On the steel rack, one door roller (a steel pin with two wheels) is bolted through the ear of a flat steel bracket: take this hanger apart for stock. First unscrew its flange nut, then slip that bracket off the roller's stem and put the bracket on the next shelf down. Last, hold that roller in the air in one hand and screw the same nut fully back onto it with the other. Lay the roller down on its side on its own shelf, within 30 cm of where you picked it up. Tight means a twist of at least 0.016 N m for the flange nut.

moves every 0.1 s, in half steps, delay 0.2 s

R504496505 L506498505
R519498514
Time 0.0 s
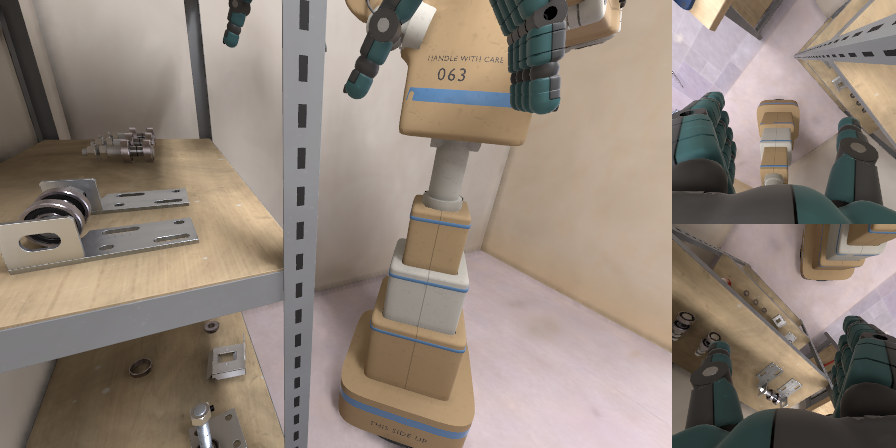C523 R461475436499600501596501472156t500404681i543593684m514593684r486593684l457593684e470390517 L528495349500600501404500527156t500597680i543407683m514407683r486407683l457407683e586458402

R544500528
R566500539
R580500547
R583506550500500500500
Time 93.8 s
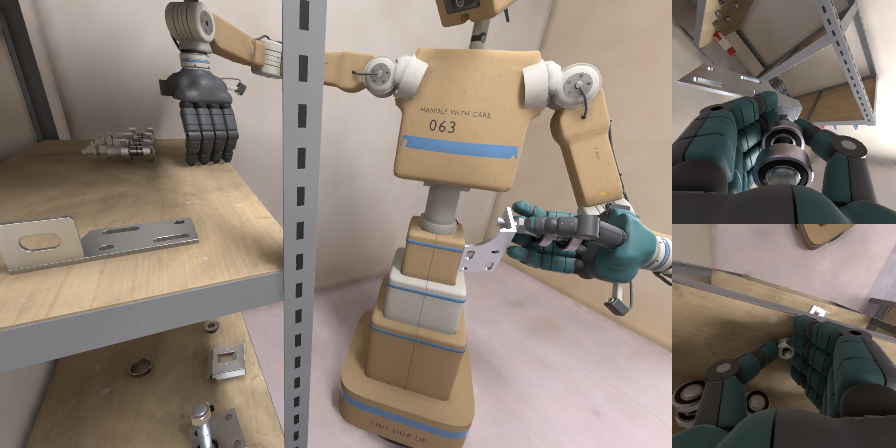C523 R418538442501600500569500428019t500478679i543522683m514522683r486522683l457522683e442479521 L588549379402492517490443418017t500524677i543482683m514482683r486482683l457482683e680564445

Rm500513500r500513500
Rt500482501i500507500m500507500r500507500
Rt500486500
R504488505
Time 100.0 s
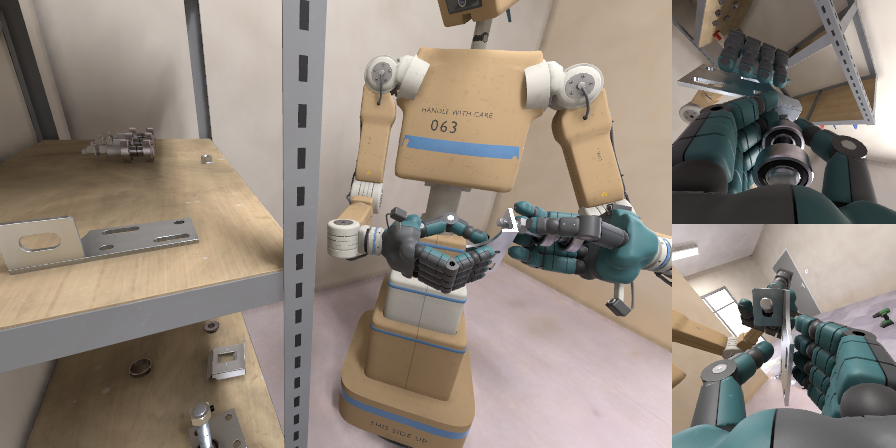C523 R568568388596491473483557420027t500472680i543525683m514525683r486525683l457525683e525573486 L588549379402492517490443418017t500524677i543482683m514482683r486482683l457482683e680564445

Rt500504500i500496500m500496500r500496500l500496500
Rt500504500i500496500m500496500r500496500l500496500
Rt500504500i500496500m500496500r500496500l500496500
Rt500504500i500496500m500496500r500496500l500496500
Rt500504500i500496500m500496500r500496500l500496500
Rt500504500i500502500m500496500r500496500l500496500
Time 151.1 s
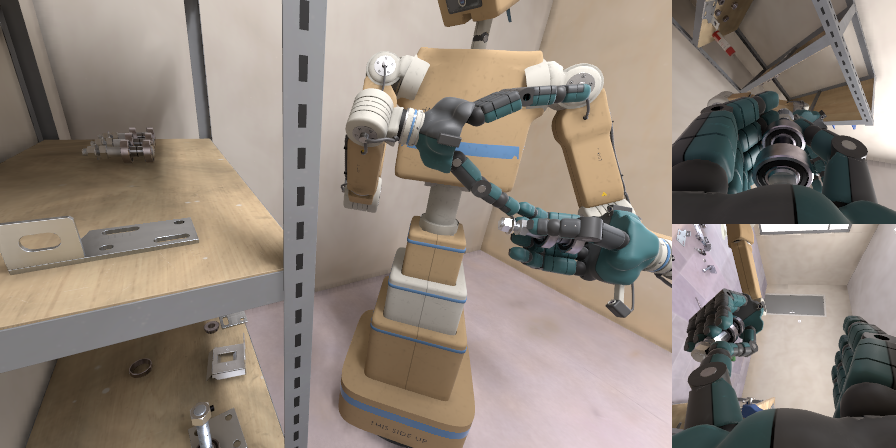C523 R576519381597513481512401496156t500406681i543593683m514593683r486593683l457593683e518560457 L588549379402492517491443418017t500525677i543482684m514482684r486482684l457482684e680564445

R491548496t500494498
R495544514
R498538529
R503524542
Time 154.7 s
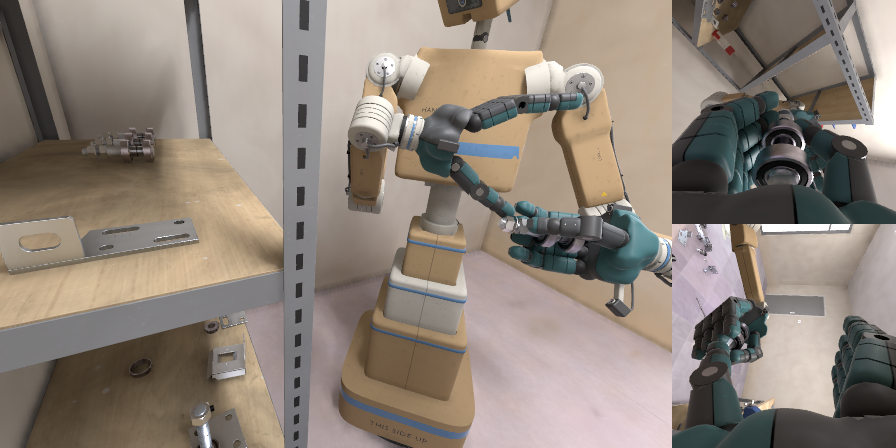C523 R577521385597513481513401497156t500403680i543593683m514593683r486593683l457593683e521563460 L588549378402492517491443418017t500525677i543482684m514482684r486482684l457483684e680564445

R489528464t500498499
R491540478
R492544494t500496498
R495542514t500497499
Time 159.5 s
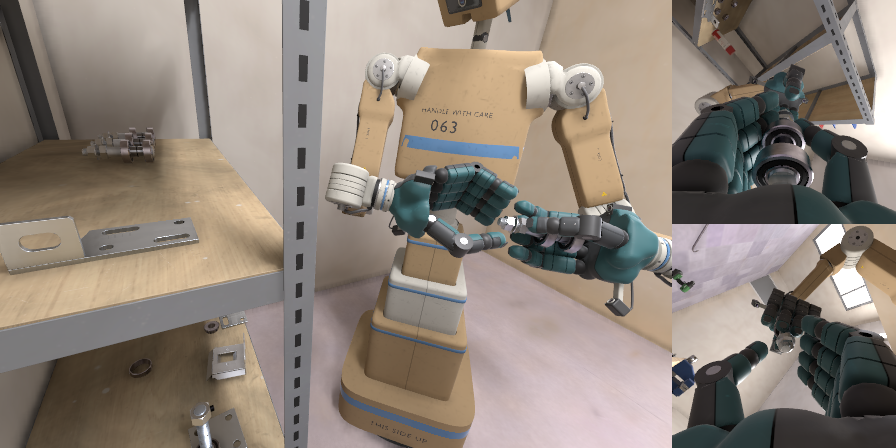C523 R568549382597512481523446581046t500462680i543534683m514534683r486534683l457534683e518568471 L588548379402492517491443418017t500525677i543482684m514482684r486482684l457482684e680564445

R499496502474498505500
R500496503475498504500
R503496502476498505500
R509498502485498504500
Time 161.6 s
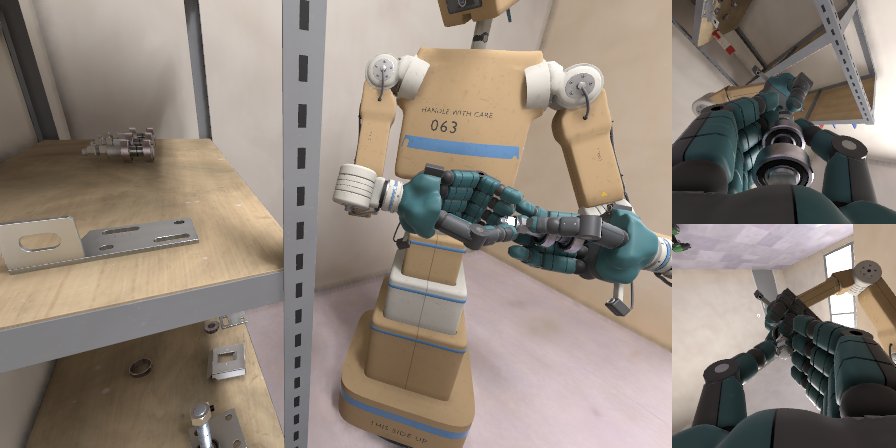C523 R572550382597512481522474594022t500474680i543522683m514522683r486522683l457522683e522568471 L588548379402492517491443418017t500525677i543482684m514482684r486482684l457482684e680564445

Rt500499500i500496500m500496500r500501500l500496500
R499496504501500498500i500495500m500495500l500495500
R500496503518502496500
R499498502535504494500i500495500m500495500l500495500
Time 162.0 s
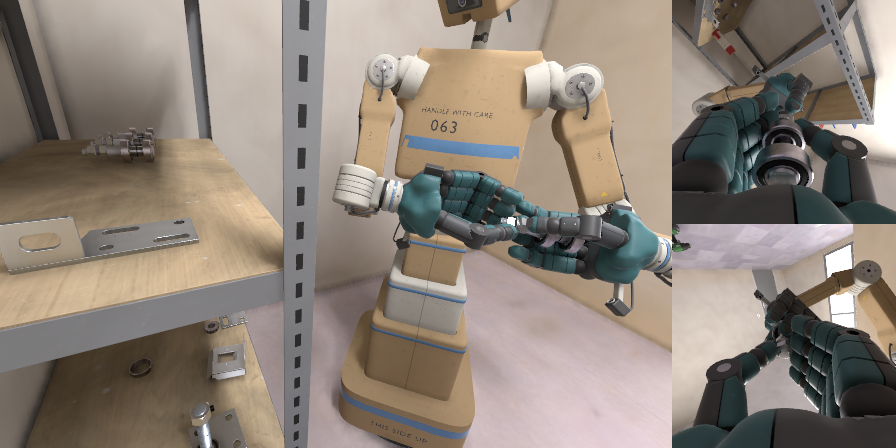C523 R572550382597512481522474594019t500476681i543520684m514520684r486520684l457520684e522568471 L588548379402492517491443418017t500525677i543482684m514482684r486482684l457482684e680564445

R499498502544506491500i500495500m500495500l500495500
R499498502550506490500i500494500m500494500l500494500
R499498504553506490500
R498498503556506489500i500494500m500499500l500494500
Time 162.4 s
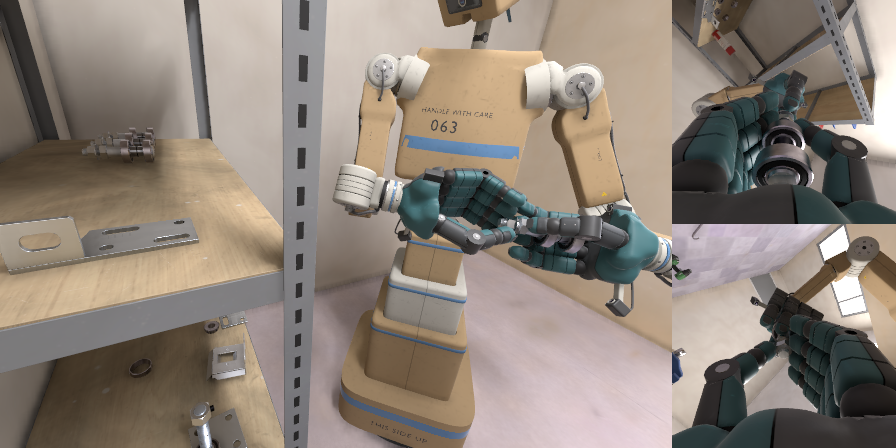C523 R572550382597512481523449583018t500474681i543518684m514518684r486518684l457518684e522568471 L588549379402492517491443418017t500525677i543482684m514482684r486482684l457482684e680564445

R499498502560508487500i500493499l500493499
R499498502562508487500
R500498503564506488500m500499499
R500498503567506488500
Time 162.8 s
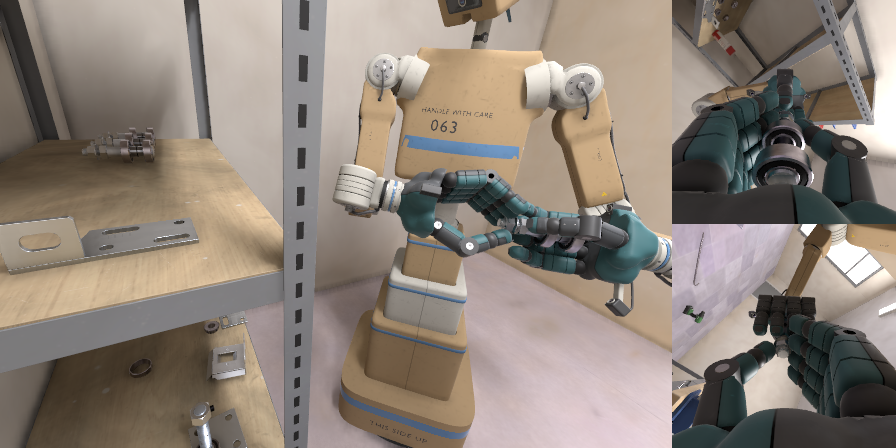C523 R572549382597512480520417552018t500474681i543517684m514517684r486517684l457517684e522568471 L588549379402492517491443418017t500525677i543482684m514482684r486482684l457482684e680564445

R499500502570508487500
R498500503571508486500
R498498503574508485500t500502499i500498499m500498499r500498499l500498499
R499498504574508485500t500505499i500497499m500497499r500497499l500497499
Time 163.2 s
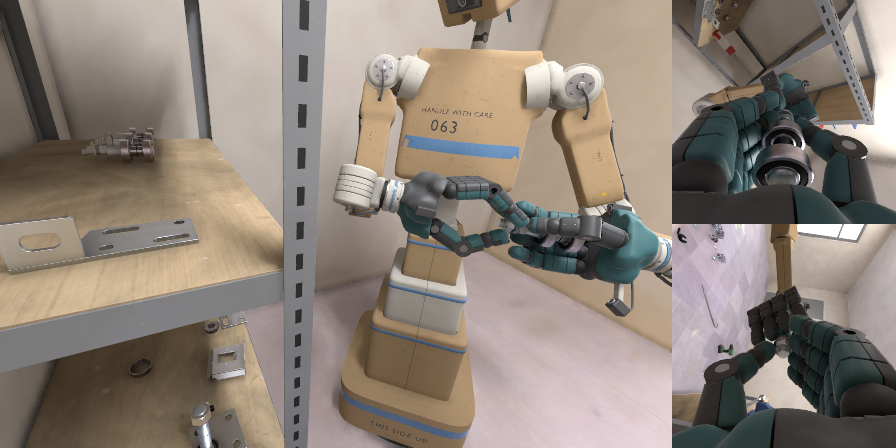C523 R572549382597512481513401503018t500474681i543517684m514517684r486517684l457517684e522568471 L588549379402492517490443418017t500525677i543482684m514482684r486482684l457482684e680564445

R499498504575510486500
R499498504576510485500t500504499
R500498503576508485500
R499500502576508485500
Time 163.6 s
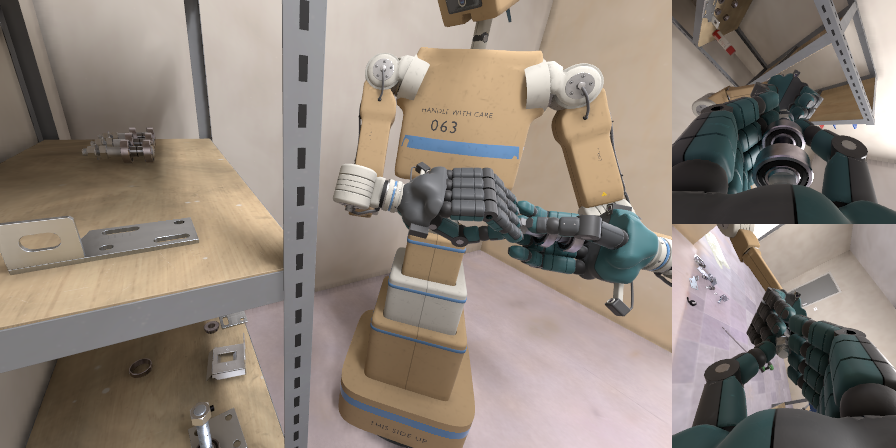C523 R572549382597512480500414448017t500475680i543517684m514517684r486517684l457517684e522568471 L588549379402492517490443418017t500525677i543482684m514482684r486482684l457482684e680564445

R498498503579508484500
R499498504578510483500
R499498504576510485500
R499498504576508485500
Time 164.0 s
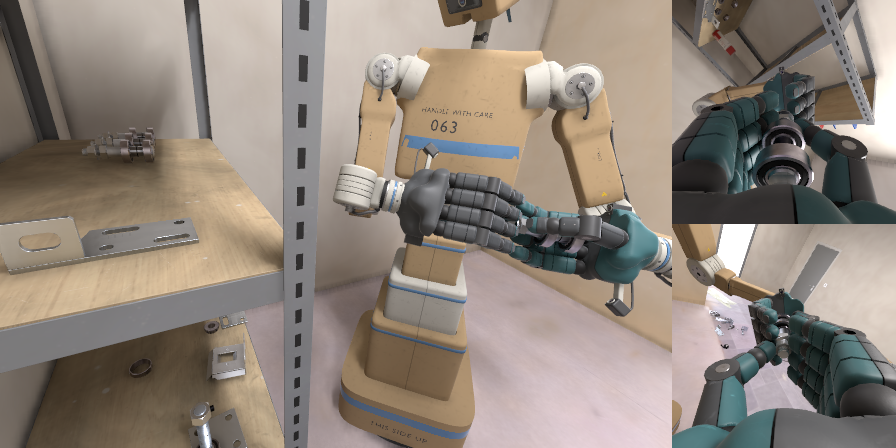C523 R572550382597512481488458410017t500475680i543517684m514517684r486517684l457517684e522568471 L588549379402492517490443418017t500525677i543482684m514482684r486482684l457482684e680564445

R499496502574508485500
R499496502574508485500
R499496504574508485500
R499498504571508486500
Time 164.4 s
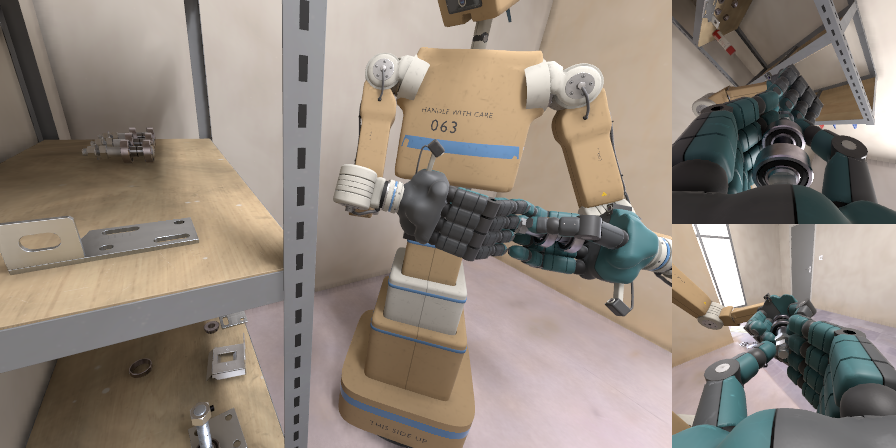C523 R572550382597512481479515403017t500474680i543517684m514517684r486517684l457517684e522568471 L588548379402492517490443418017t500525677i543482684m514482684r486482684l457482684e680564445

R500498503568508486500
R499496502568508486500
R499496502567508488500
R498496503564508488500
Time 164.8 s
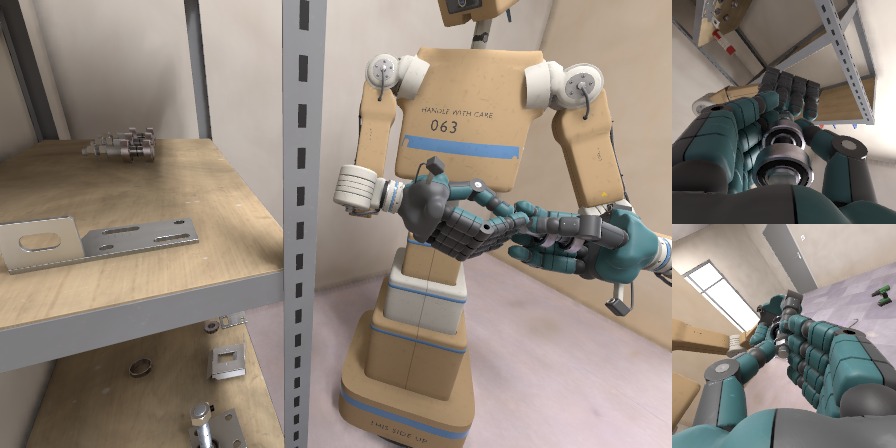C523 R572550382597512481478565427017t500474680i543517684m514517684r486517684l457517684e522568471 L588548379402492517490443418017t500525677i543482684m514482684r486482684l457482684e680564445

R499496504560508487500
R500498503557508488500
R499498502554506488500
R499496502553506490500
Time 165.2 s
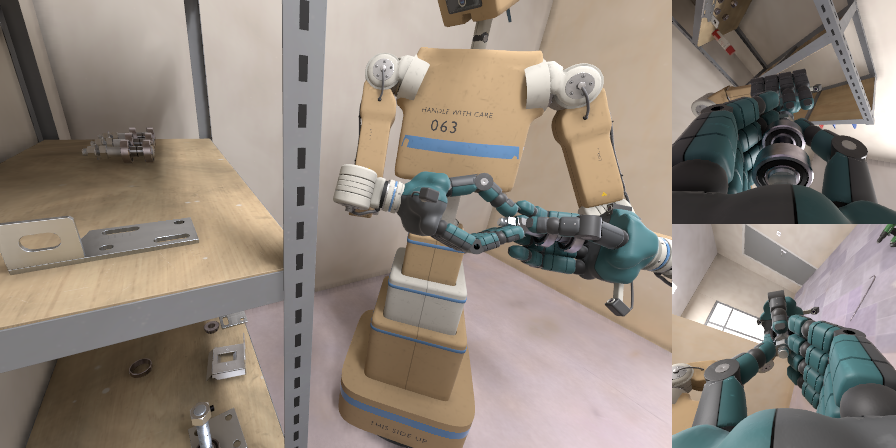C523 R572550382597512481482592466017t500474680i543517684m514517684r486517684l457517684e522568471 L588548379402492517491443418017t500525677i543482684m514482684r486482684l457482684e680564445

R499496502546506492500
R499496504540504493500
R499496504525502494500
hold
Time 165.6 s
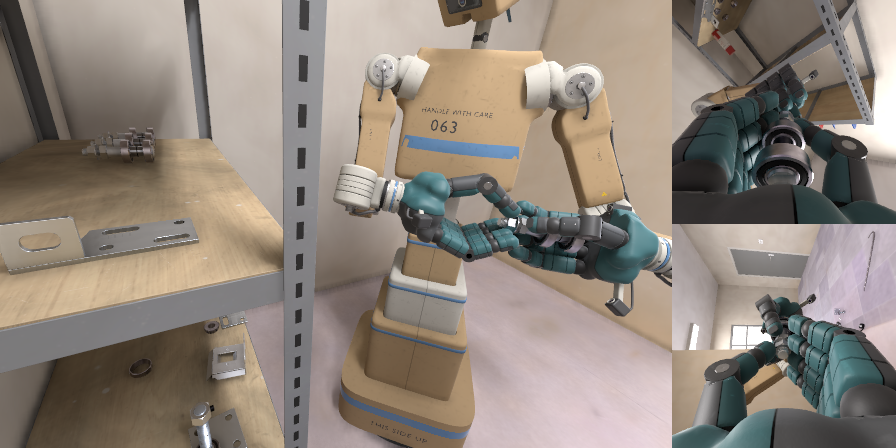C523 R572550382597512481488599504017t500474680i543516684m514516684r486517684l457516684e522568471 L588548379402492517491443418017t500525677i543482684m514482684r486482684l457482684e680564445

R499498502
hold
R498496503503500500500
R499496504514502498500
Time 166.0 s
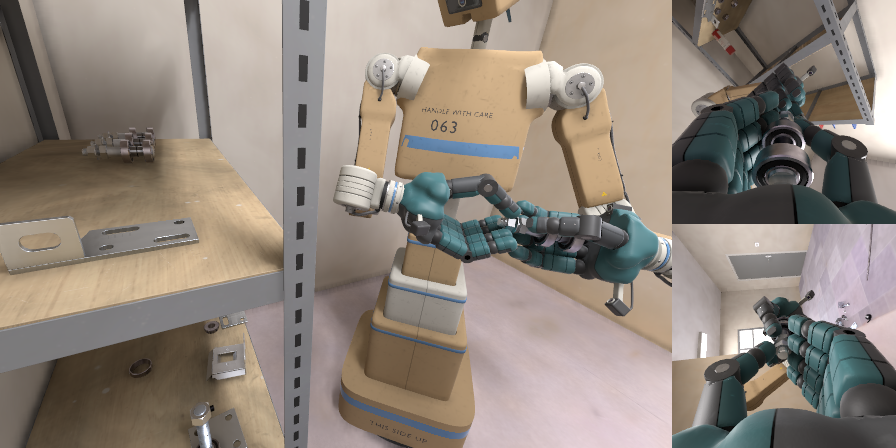C523 R572550382597512481490599511016t500474680i543516684m514516684r486516684l457516684e522568471 L588548379402492517491443418017t500525677i543482684m514482684r486482684l457482684e680564445

R499496504526504495500
R500498503538504493500
R499498502544504491500t500503499
R499498502547506490500m500498499
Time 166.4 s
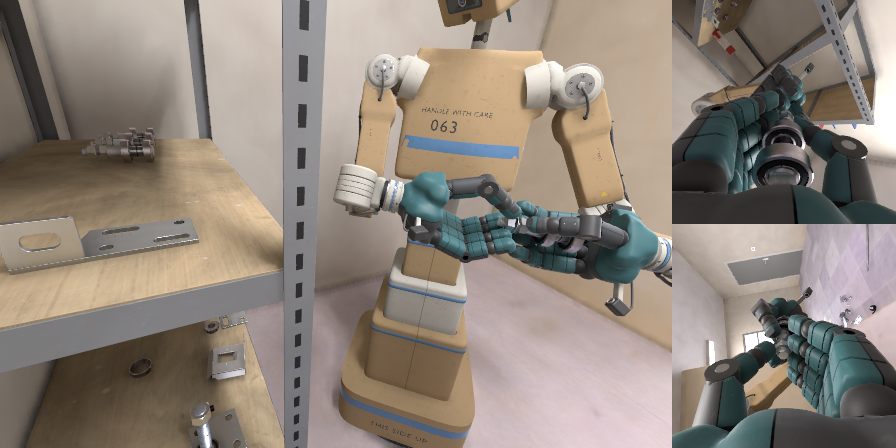C523 R572550382597512481493597525017t500474681i543516684m514516684r486516684l457516684e522568471 L588548379402492517490443418017t500525677i543482684m514482684r486482684l457482684e680564445

R498498503547506490500r500499499
R499496504547506490500
R500496503544504491500t500505498
R499496502540504493500r500498499
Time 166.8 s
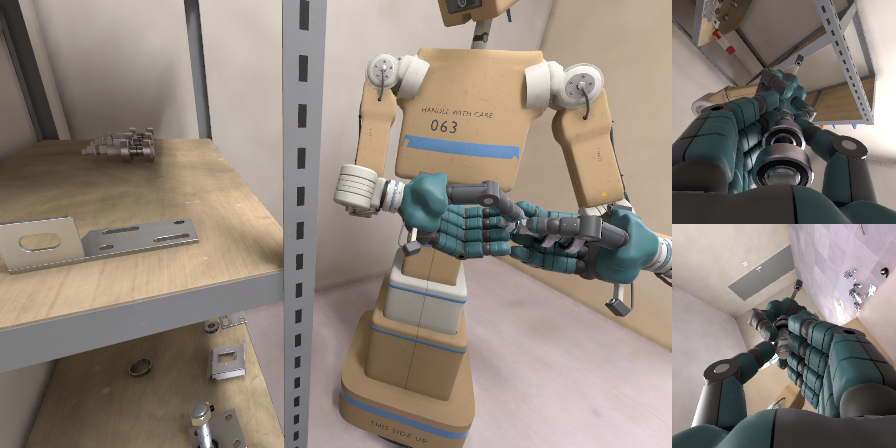C523 R572550382597512481501582557017t500473681i543516684m514516684r486516684l457516684e522568471 L588549379402492517490443418017t500525677i543482684m514482684r486482684l457482684e680564445

R499496502533504492500
R499496502519502494500t500505499
hold
hold
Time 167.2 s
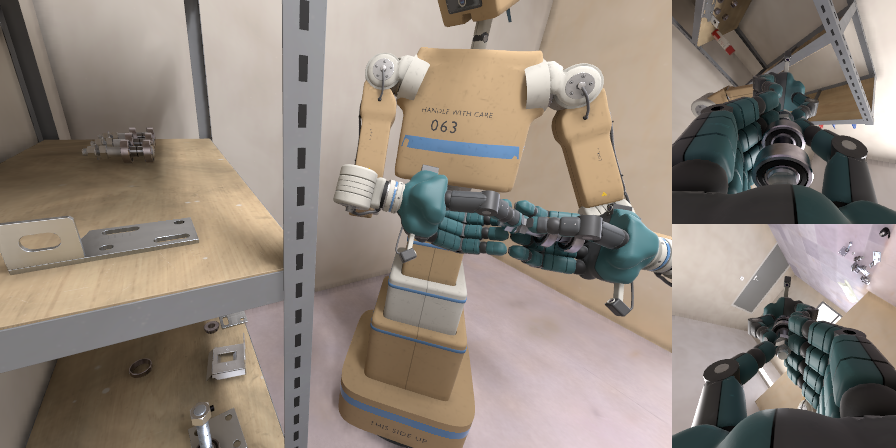C523 R573550382597512481507563577017t500474680i543517684m514517684r486517684l457517684e522568471 L588548379402492517491443418017t500525677i543482684m514482684r486482684l457482684e680564445

Rt500503499i500498499l500498499
Rt500501500i500499500m500499500r500499500l500499500
Rt500499500i500501500m500501500r500501500l500501500
Rt500498500i500502500m500502500r500502500l500502500
Rt500498500i500502500m500502500r500502500l500502500
Rt500497500i500502500m500502500r500503500l500502500
Rt500494500i500507500m500507500r500507500l500507500
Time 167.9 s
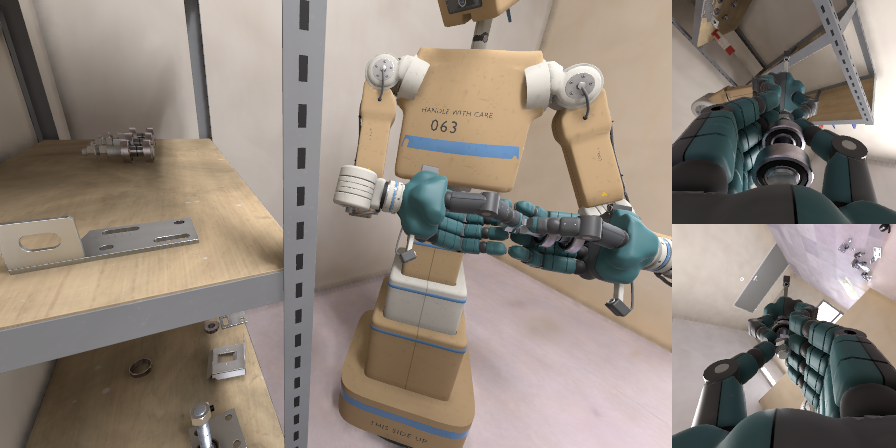C523 R573550382598512481507562578019t500473681i543518684m514518684r486518684l457518684e522568471 L588548379402492517491443418017t500525677i543482684m514482684r486482684l457482684e680564445

Rt500496500i500508500m500508500r500510500l500508500
Rt500498500r500510499
Rr500504499
hold
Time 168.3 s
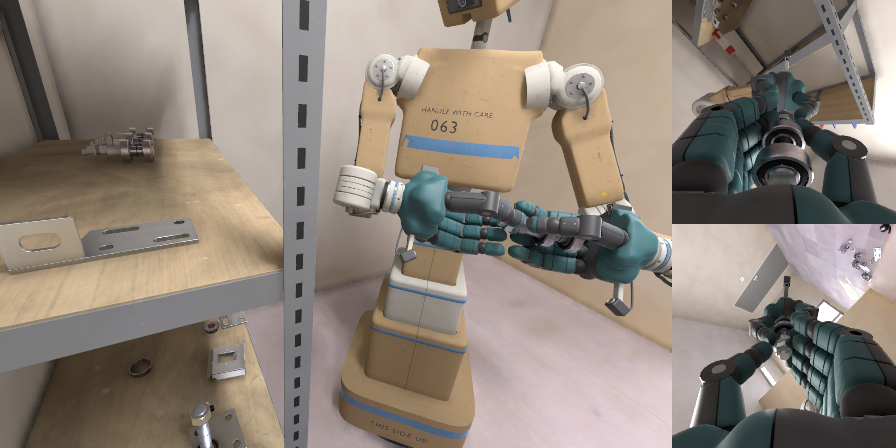C523 R572550382598512481507562578031t500469681i543525684m514525684r486525684l457525684e522568470 L588548379402492517491443418017t500525677i543482684m514482684r486482684l457482684e680564445

Rt500501500
R499496504496500502500
R499496504476498505500
R499498504453496510500
R498498503436494512500
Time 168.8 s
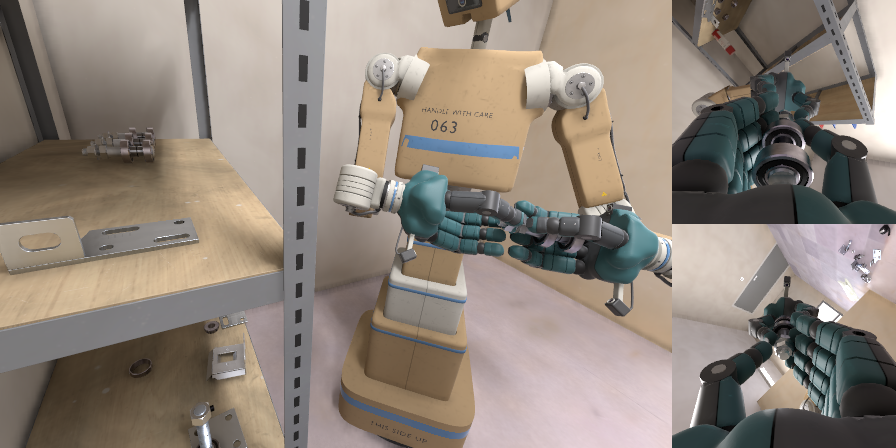C523 R573550382597512481507565576033t500469681i543527684m514527684r486527684l457527684e522568470 L588548379402492517491443418017t500525677i543482684m514482684r486482684l457482684e680564445

R498496503428492513500
R498498503421490516500
R499498502417490518500
R500496503415490516500
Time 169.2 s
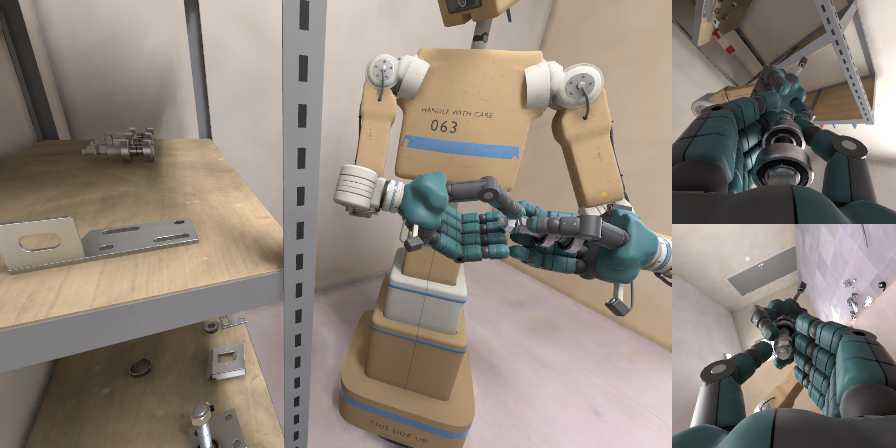C523 R572550382597512481496593536032t500469681i543527684m514527684r486527684l457527684e522568471 L588548379402492517491443418017t500525677i543482684m514482684r486482684l457482684e680564445

R499496504416490515500
R499496504418490516500
R498498503422492514500
R499496502430492513500
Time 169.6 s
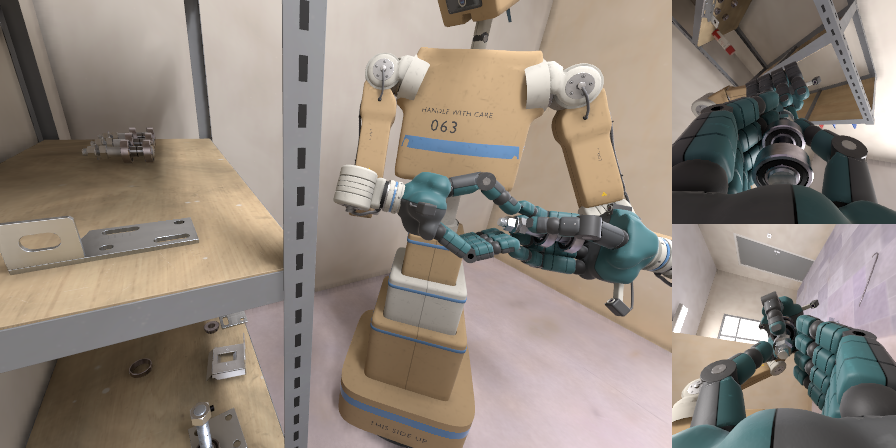C523 R573550382597512481483595473032t500469681i543527684m514527684r486527684l457527684e522568471 L588548379402492517491443418017t500525677i543482684m514482684r486482684l457482684e680564445

R499498502443494510500
R499496504468496506500
hold
hold
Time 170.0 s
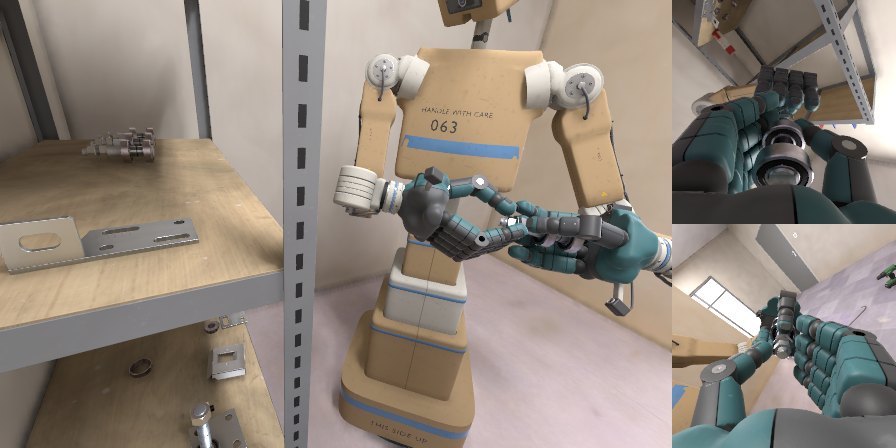C523 R572550382598511481479570432032t500469681i543527684m514527684r486527684l457527684e522568471 L588548379402492517491443418017t500525677i543482684m514482684r486482684l457482684e680564445

R499496502500500500500
hold
Rt500503500i500496500m500496500r500496500l500496500
Rt500506500i500494500m500494500r500494500l500494500
hold
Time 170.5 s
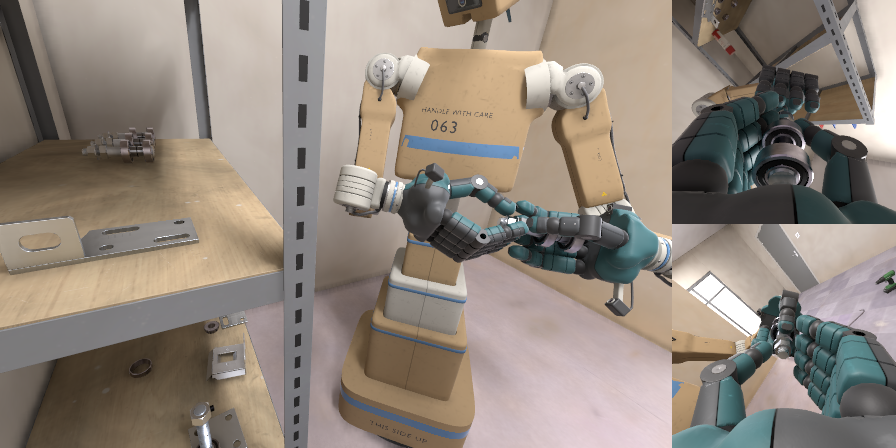C523 R573550382598512481478569431032t500469681i543527684m514527684r486527684l457527684e522568470 L588548379402492517491443418017t500525677i543482684m514482684r486482684l457482684e680564445

Rt500505500i500494500m500494500r500494500l500494500
Rt500500499i500494500m500494500r500494500l500494500
Rt500499500i500494500m500494500r500494500l500494500
Ri500494500m500494500r500494500l500494500
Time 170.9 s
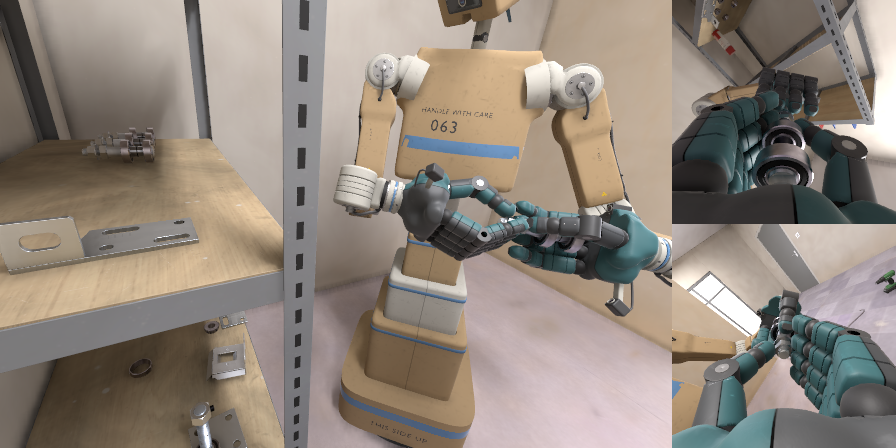C523 R573550382598512481478569431021t500474681i543521684m514521684r486521684l457521684e522568471 L588549379402492517491443418017t500525677i543482684m514482684r486482684l457482684e680564445

Ri500494500m500500499r500494500l500494500
Ri500494499r500494499l500494499
Ri500493499m500502499r500493499l500493499
hold
hold
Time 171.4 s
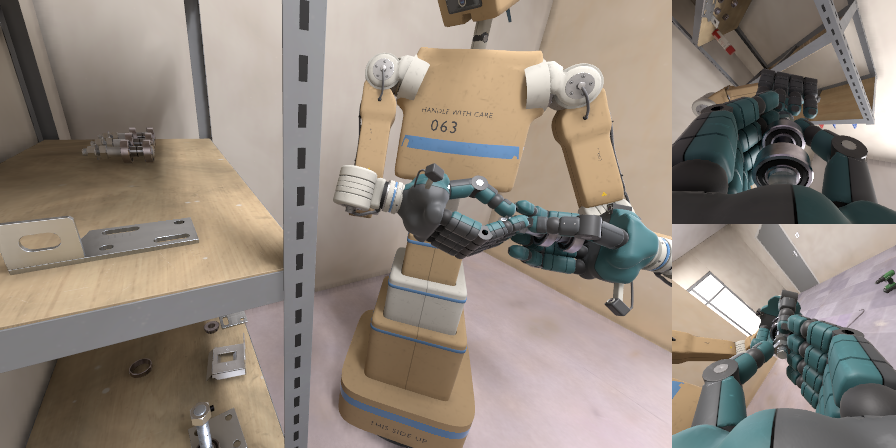C523 R572550382597512481478569431018t500471681i543515684m514515684r486515684l457515684e522568471 L588548379402491517490443418017t500525677i543482684m514482684r486482684l457482684e680564445

R499496504i500494499r500499499l500494499
Ri500494499l500494499
hold
hold
hold
hold
Rt500503499i500498499m500498499r500498499l500498499
Rt500506498i500497499m500497499r500497499l500497499
Rt500509497i500496498m500496498r500496498l500496498
Rm500495498r500495498
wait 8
R499496504512502497500
R499496504528504493500
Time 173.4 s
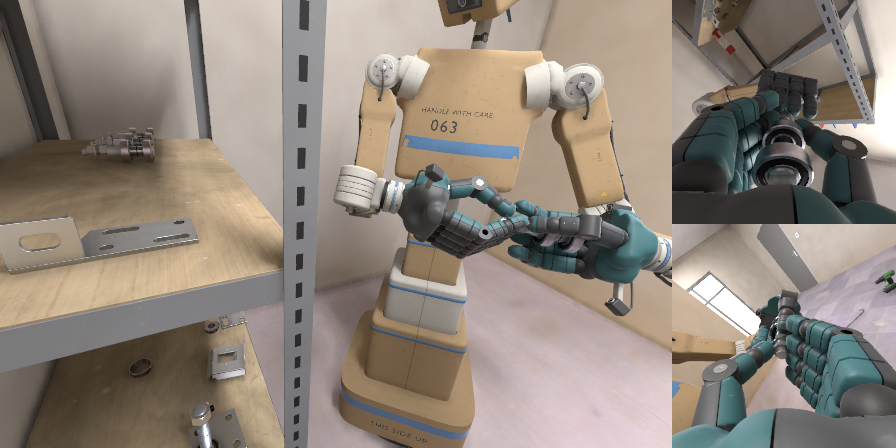C523 R572550382597512481478569431016t500472680i543514684m514514684r486514684l457514684e522568471 L588548379402491518490443418017t500525677i543482684m514482684r486482684l457482684e680564445

R499496504536504492500
R498496503542504491500
R498498503547504490500
R498498503547506490500t500507498m500496499r500496499
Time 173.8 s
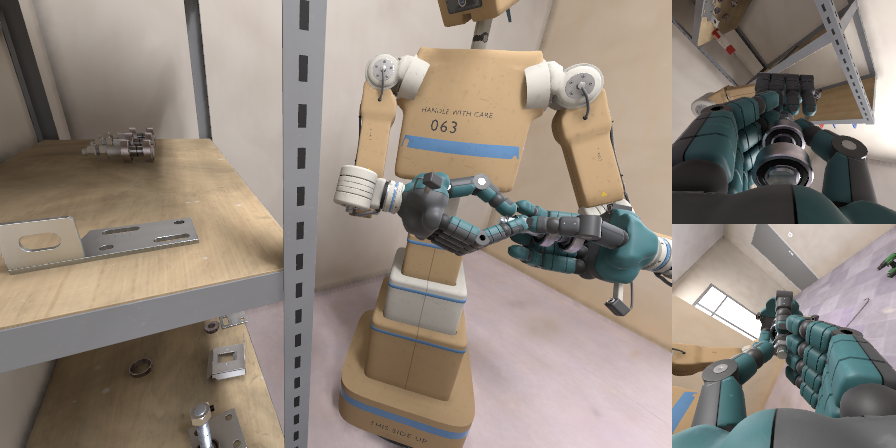C523 R573550382597512481479581445016t500472680i543514684m514514684r486514684l457514684e523568471 L588548379402491517490443418017t500525677i543482684m514482684r486482684l457482684e680564445

R499496504546506492500t500506499i500497499l500497499
R499496504544504491500r500497499
R499496502539504492500
R499496502532504494500r500496499
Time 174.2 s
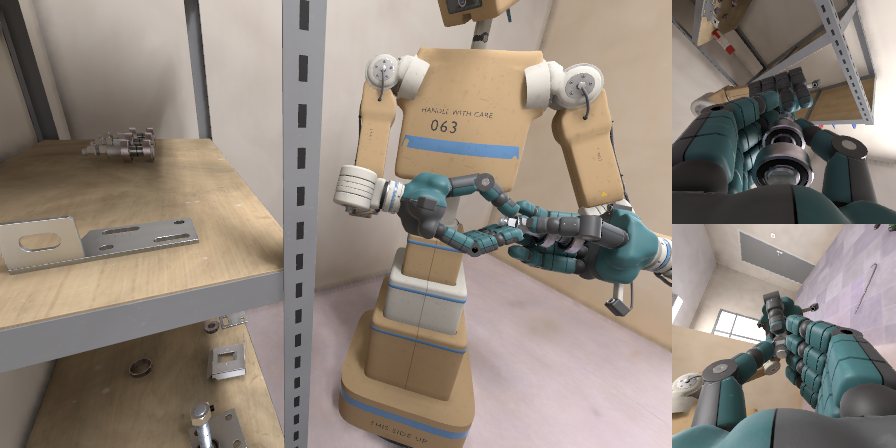C523 R572550382597512480483596477016t500472680i543514684m514514684r486514684l457514684e522568471 L588548379402491517491444418017t500525677i543482684m514482684r486482684l457482684e680564445

R499494502518502496500
R500494503507500498500
hold
Rt500506498i500496499l500496499
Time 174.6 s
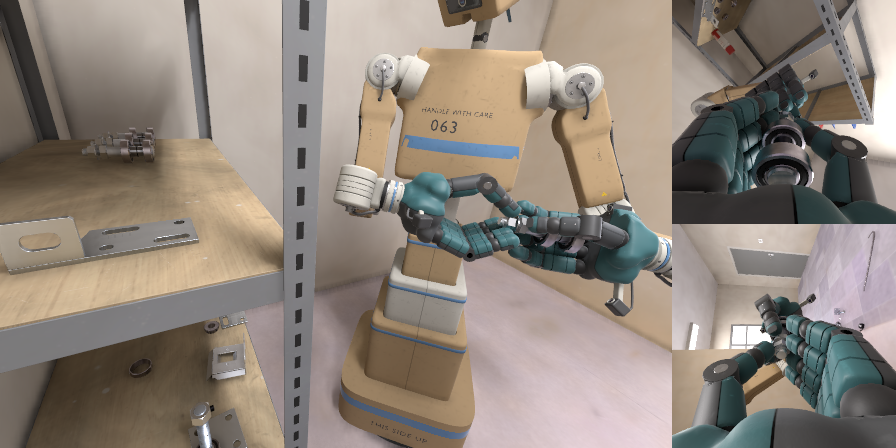C523 R572550382597512481488599500016t500472681i543514684m514514684r486514684l457514684e522568471 L588548379402491517491443418017t500525677i543482684m514482684r486482684l457482684e680564445

Rt500507498
R498496503m500495498
Rt500503499i500498499m500498499r500498499l500498499
Rt500499500i500500499m500500499r500500499l500500499
Ri500501500m500501500r500501500l500501500
Rt500498500i500502500m500502500r500502500l500502500
Rt500498500i500502500m500502500r500502500l500502500
